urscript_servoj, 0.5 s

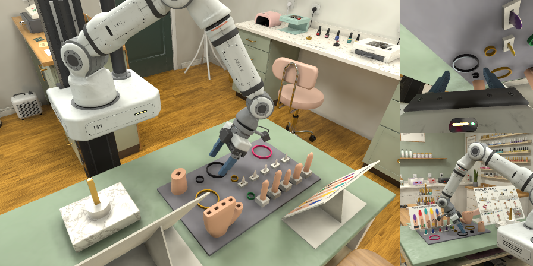R joints -35 52 95 -20 61 -20, 487 216 903, -18 -49 -85, 94 -35 0, 80. Torso joints 601. Base. Camera 975 -215 1478, -66 48 -58, 59 81 0
servoj([-0.6090, 0.9155, 1.6614, -0.3533, 1.0618, -0.3521])
rq_move(69)
set_torso([0.601])
set_base([0.000, 0.000, 0.0000])

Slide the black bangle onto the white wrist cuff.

servoj([-0.6053, 0.9515, 1.6534, -0.3608, 1.0355, -0.3430])
set_base([0.000, 0.000, 0.0001])
